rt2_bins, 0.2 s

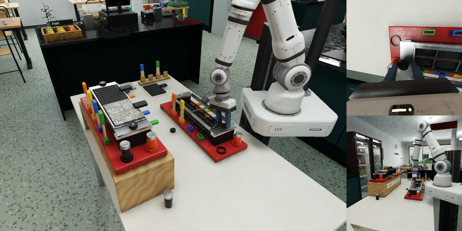R 118 -257 125, 15 17 -97, -78 -59 -22, 38. Base. Camera 937 -472 719, -83 -1 -56, -1 100 0

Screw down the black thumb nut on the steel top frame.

0 128 128 128 112 117 207 170 128 128 128
